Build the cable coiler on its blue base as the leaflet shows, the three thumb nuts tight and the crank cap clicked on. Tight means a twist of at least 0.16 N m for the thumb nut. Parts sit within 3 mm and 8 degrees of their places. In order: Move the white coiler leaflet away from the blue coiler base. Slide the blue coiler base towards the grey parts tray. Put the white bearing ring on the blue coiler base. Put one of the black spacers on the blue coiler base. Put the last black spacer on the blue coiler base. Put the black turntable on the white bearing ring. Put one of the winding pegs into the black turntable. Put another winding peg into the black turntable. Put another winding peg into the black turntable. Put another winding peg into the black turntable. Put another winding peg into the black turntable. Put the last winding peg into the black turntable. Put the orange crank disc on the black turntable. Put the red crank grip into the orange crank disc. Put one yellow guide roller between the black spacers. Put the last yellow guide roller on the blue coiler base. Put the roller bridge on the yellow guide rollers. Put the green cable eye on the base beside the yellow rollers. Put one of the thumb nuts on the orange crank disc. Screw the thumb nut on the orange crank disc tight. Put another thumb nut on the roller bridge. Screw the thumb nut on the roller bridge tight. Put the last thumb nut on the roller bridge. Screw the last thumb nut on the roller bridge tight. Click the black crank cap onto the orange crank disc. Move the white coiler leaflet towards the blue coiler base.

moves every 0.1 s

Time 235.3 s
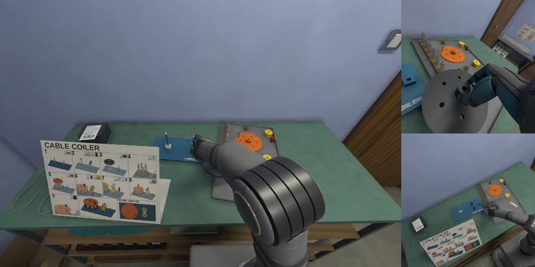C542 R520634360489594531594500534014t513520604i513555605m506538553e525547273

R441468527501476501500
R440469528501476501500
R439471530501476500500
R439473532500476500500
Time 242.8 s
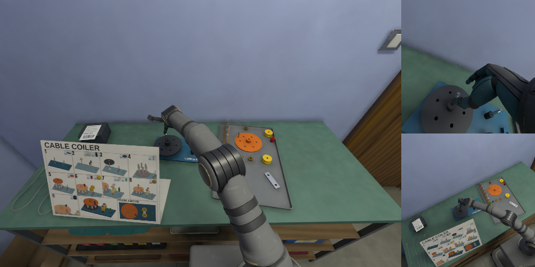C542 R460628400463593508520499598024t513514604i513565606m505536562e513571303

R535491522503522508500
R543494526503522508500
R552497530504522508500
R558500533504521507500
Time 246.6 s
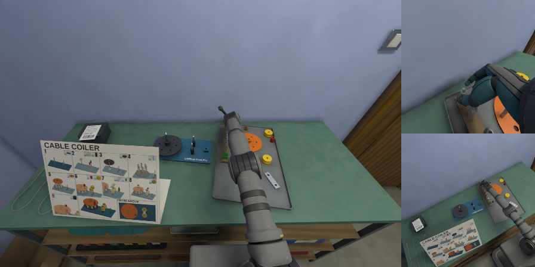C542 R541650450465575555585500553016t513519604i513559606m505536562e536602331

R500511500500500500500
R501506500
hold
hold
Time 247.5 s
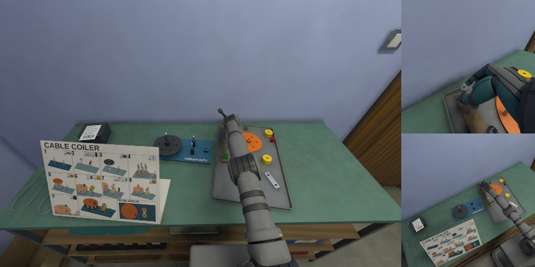C542 R541653450465575555585500553012t513521604i513556606m505536562e536604332

Rt499504500i500493499
Rt499504500i500494500
Rt500504500
Rt500502500i500499500
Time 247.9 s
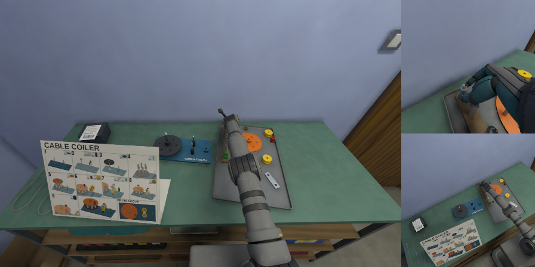C542 R541653450465575555585500553005t513525605i513550606m505536562e536604332

Rt501503499i501496498
Rt501507498i502492497m500500498
Rt501510497i502489496
R500497500m500500497
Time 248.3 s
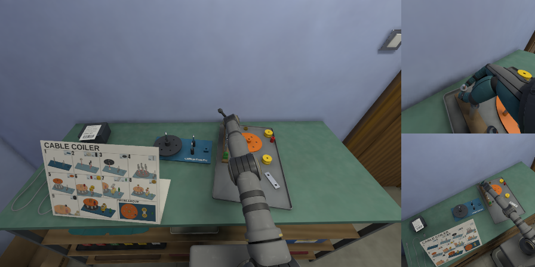C542 R541653450465575555585500553004t513526604i514548605m505536560e536604332

R500492500t501511497m500500497
R500482500500499500500
R500471499500497500500m501500497
R496462498500492500500
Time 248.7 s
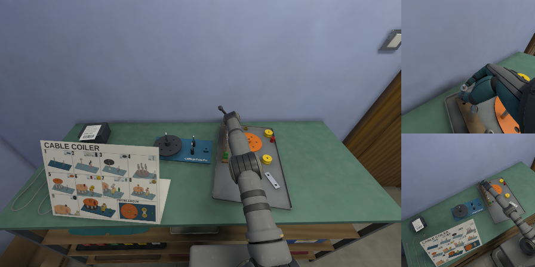C542 R540643440465575555584500554004t513526604i514548605m505537557e534598321

R487458496500486500500
R474460495500481500500t501507498i501494498m500500497
R459466493500478500500t501504499i500496499
R448473492500477500500m500501499
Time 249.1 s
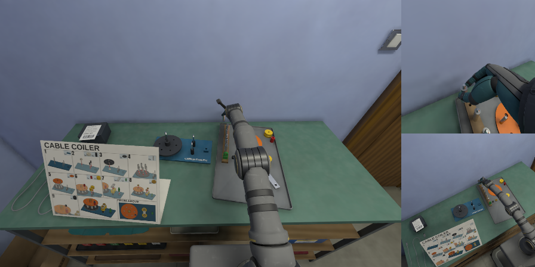C542 R532636449454576547572500570005t513526604i513549605m506537554e538593329

R439481492500477500500
R434488492500478500500t501506498i501494498m500500501
R432494491500480500500i501493498
R431498490500481501500t500507498
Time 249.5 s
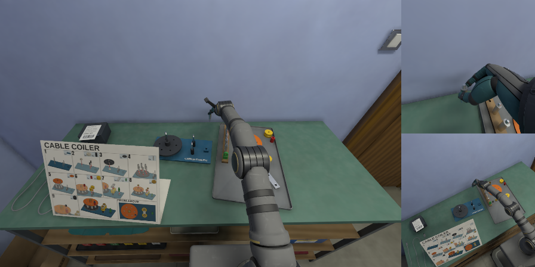C542 R515632446446576537556500583004t513526604i513549605m506537555e537590328

R431502488500482501500m500501499
R431504486500482501500
R432505484500482501500i501492497m500501498
R433507481500482500500t501507498
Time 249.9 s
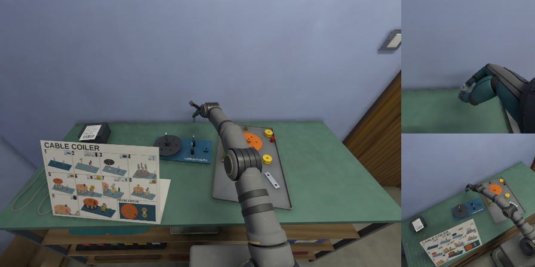C542 R490630431439576525538500593005t513526604i513549605m506538553e530588318

R435508478500482500500t501508498
R436509474500482500500
R438510471500482501500
R441512467500481501500
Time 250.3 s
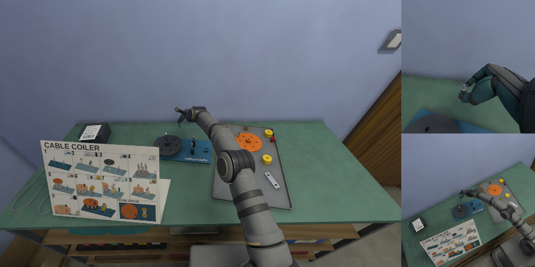C542 R469633422436576513520500598005t513526604i513549605m506538553e525590318

R445513464500479501500e499500500
R454514466500479500500
R466514472500480500500t501509498i501491497
R478512481500483500500t502510497i502490496
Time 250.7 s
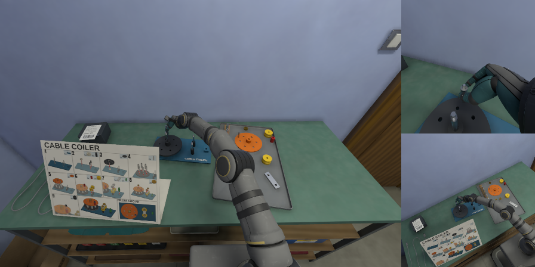C542 R455637412435576499498500600005t513526604i513549605m506538553e525590318

R489509489500487501500
hold
R500503498500495501500t501509498i501492498
R501500499500498500500t500505499i500495499
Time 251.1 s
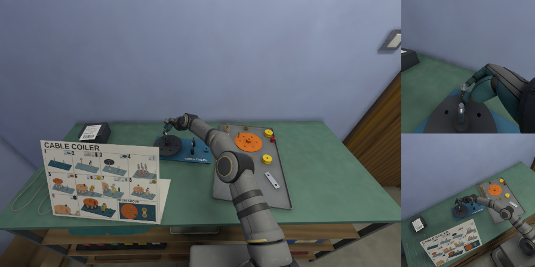C542 R453639410435575493489500599005t513526604i514548605m506538553e526594319

Rt500504499i500496499m500499501
Rm500499502
hold
Rm500500502
R501500500
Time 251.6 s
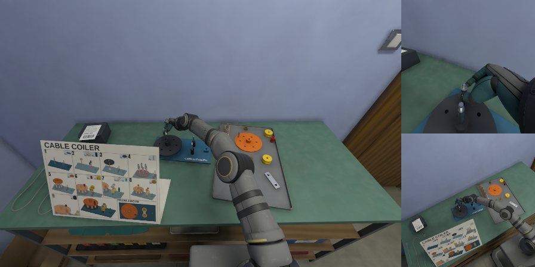C542 R453639410435576492488500599005t513525604i513549605m506537555e526594319

R501501500502500500500
R500503500
R500503500
R500503500
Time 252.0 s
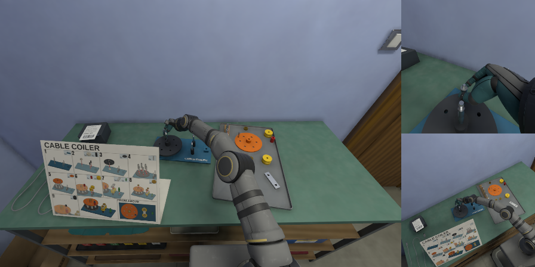C542 R453640410435576493488499599005t513525604i513549605m506537556e526594319

R501503500
R501503500
R501503500
R501503500
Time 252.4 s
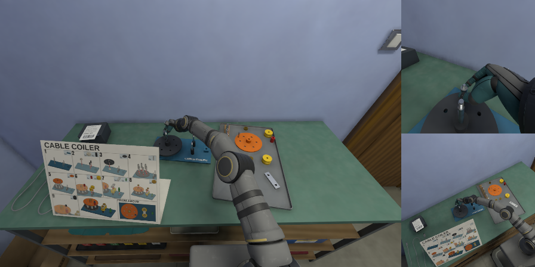C542 R453642410435576494488499599005t513525604i513549605m506537556e526595319

hold
R501502500
R501502500
R501503500
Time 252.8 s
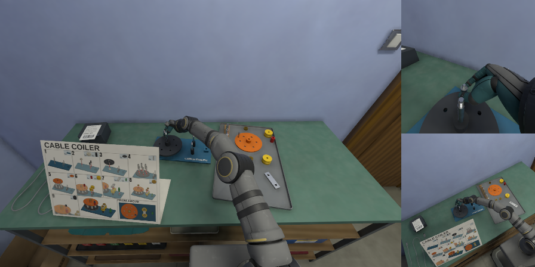C542 R453643410435576494488499599005t513525604i513549605m506537556e526595319

hold
R501503500
R501503500
R501503499
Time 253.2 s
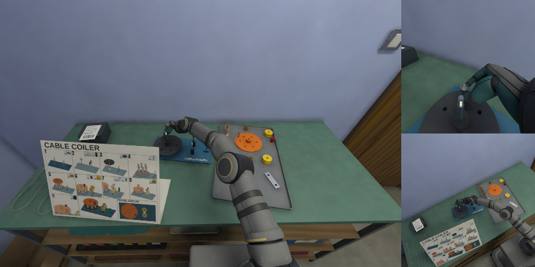C542 R453644410435576494488498599005t513525604i513549605m506537556e526596319

hold
hold
hold
R500500500
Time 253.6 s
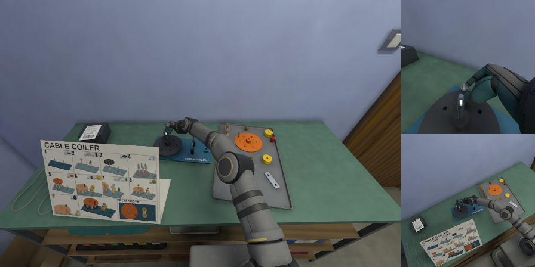C542 R453644410435576494488498599005t513526604i513549605m506537556e526596319

hold
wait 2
R501500500t500502499i501497499
Rt500499500i500499500
Ri500501500
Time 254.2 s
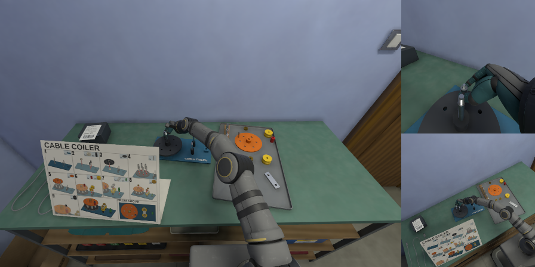C542 R453644410435576494488498599005t513525604i513549605m506537556e526596320

Rt500499500i499502500
Rt500498500i500503500
Rt500497500i500503500
Rt500494500i500509500m500500502
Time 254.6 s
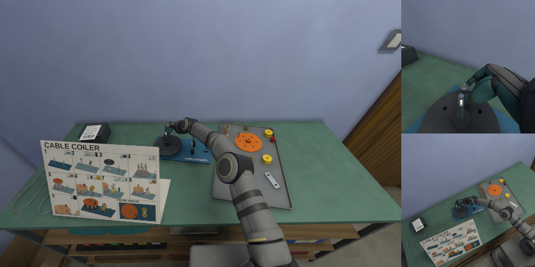C543 R454651408435576494489499599009t513523604i513552605m506537556e527603318

Rt500496500m499501503
hold
Rm500499504
hold
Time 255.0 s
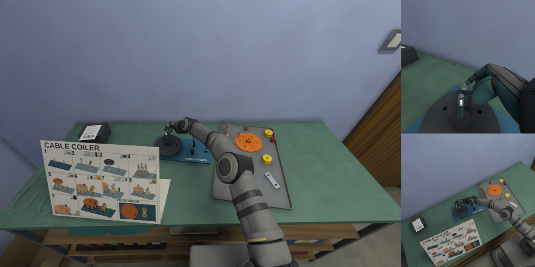C542 R453644410435576494488499599017t513519604i513560605m505537560e526596319

Rm500499503
R501495500
R501490500
R501481500501501500500m500500501
R502469500501504500500
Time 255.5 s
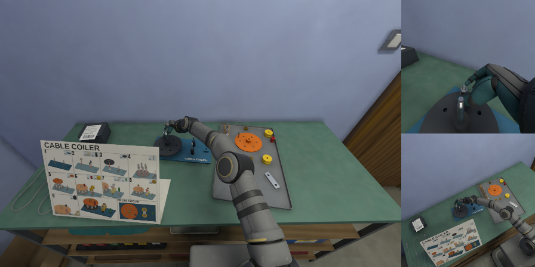C542 R453642410435576494489498599017t513519604i513560605m505537562e526595319

R510461503500508498500
R522458508500514497500
R538462515499519495500
R552470520499521495500
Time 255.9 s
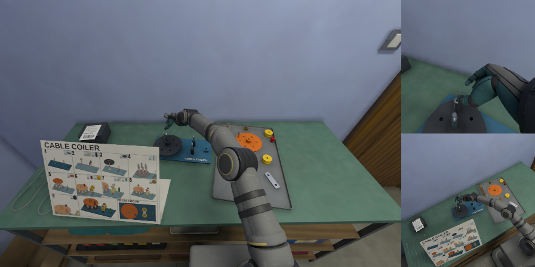C542 R458631412437577502500498600017t513519604i513560605m505536562e526585316

R561480522499520495500
R567488522499519496500
R570495521499518496500
R571498519499517496500
